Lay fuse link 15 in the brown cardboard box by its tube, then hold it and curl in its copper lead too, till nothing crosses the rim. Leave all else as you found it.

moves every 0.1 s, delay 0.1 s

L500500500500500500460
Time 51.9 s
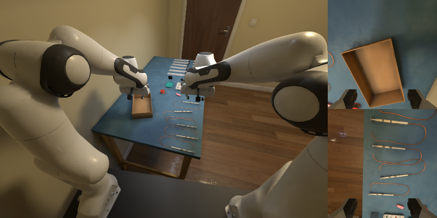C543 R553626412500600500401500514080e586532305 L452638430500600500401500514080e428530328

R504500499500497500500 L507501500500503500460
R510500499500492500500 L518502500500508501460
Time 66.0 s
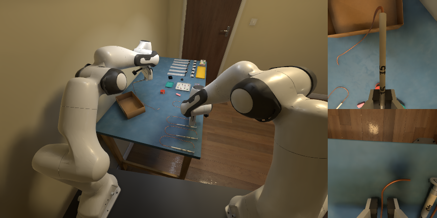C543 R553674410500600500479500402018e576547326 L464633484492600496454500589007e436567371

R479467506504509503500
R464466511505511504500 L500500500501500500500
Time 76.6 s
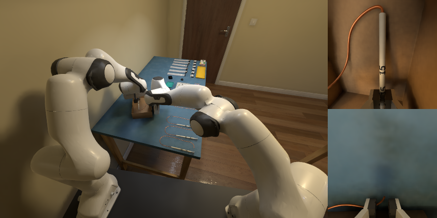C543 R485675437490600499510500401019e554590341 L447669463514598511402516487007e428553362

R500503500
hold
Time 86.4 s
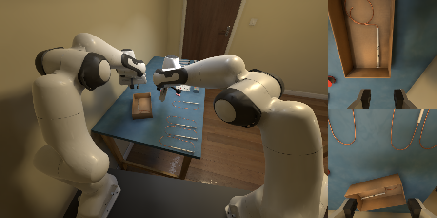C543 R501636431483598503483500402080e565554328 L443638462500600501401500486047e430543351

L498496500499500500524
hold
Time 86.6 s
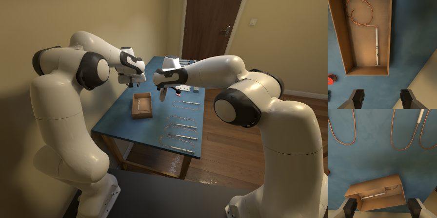C543 R501636431483598503483500402080e565554328 L442636462500600501401500487057e430542350

hold
hold
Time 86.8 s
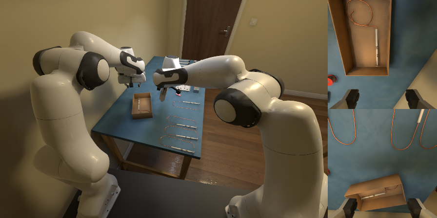C543 R501636431483598503483500402080e565554328 L442636462500600500401500487080e430542350

hold
hold
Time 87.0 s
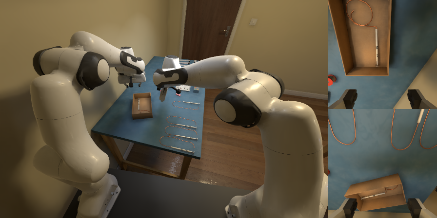C543 R501636431483598503483500402080e565554328 L442636462500600500401500487080e430542350

hold
hold
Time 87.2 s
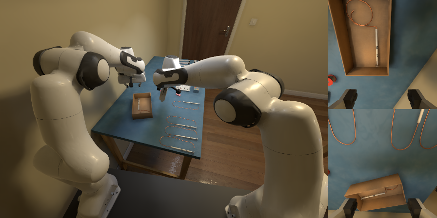C543 R501636431483598503483500402080e565554328 L442636462500600500401500487080e430542350

hold
hold
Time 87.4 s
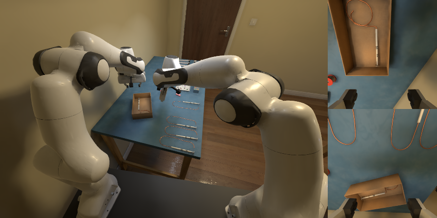C543 R501636431483598503483500402080e565554328 L442636462500600500401500487080e430542350

hold
hold
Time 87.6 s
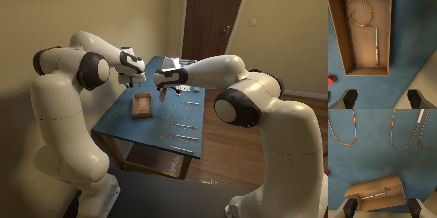C543 R501636431483598503483500402080e565554328 L442636462500600500401500487080e430542350

done
